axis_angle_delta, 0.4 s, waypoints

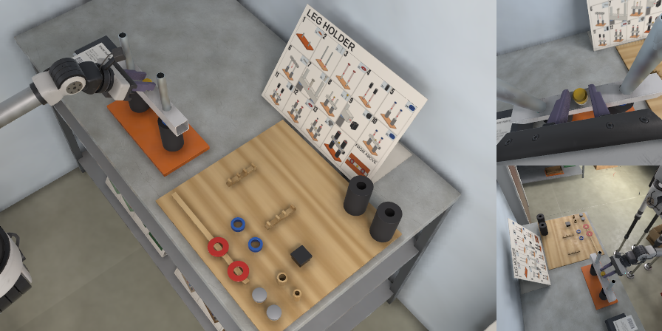R 773 309 979, 80 -6 -60, -7 -100 0, 34. Camera 324 -583 2039, 37 41 -83, 74 -67 0

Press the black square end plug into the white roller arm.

position: -0.9 0.1 0.8; gripper: 3.7
